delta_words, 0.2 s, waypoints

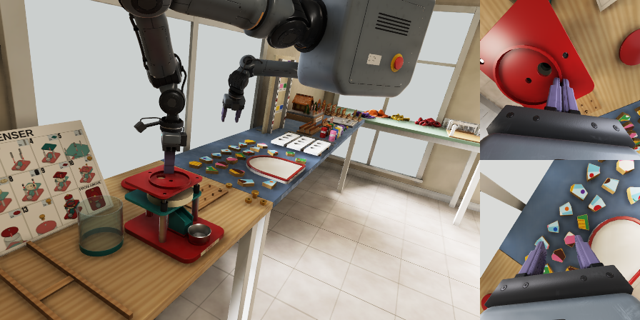R -8 328 1430, -10 93 36, 96 0 27, 57. L -172 373 852, -1 100 -1, -27 1 96, 5. Base. Camera 550, 4 35 94, 99 -12 0

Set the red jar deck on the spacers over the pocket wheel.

R right 0 L down 4 tipaway 0 close 5 B500500500
